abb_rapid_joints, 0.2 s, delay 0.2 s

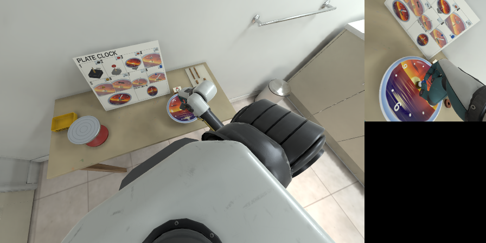R joints -16 19 134 15 -79 8, 344 -266 921, 0 0 -100, 100 10 0, 2, tips 18 33 107, 19 56 108, 6 44 65, -10 42 57, -22 41 52. Torso joints 424. Base. Head -35 65. Camera 41 -39 1505, 34 -24 -91, -57 -82 0
MoveAbsJ [-16.5,19.1,134.1,14.5,-78.5,8.2], vmax, fine, tool0;
g_MoveTo 1.6;
Set_thumb [17.8,33.3,106.9];
Set_index [18.6,55.6,108.3];
Set_middle [6.5,44.1,64.7];
Set_ring [-9.6,42.4,57.2];
Set_little [-21.6,41.4,51.7];
Set_torso [424.2];
Set_base [0.0,0.0,0.0];
Set_head [-35.0,64.9];

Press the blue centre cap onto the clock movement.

MoveAbsJ [-16.8,18.5,133.3,14.1,-77.6,7.6], vmax, fine, tool0;
g_MoveTo 0.0;
Set_thumb [17.5,36.1,104.4];
Set_index [19.7,50.6,105.2];
Set_middle [6.5,44.3,65.2];
Set_ring [-9.7,42.6,57.2];
Set_little [-21.2,41.0,51.9];
Set_head [-34.8,64.8];
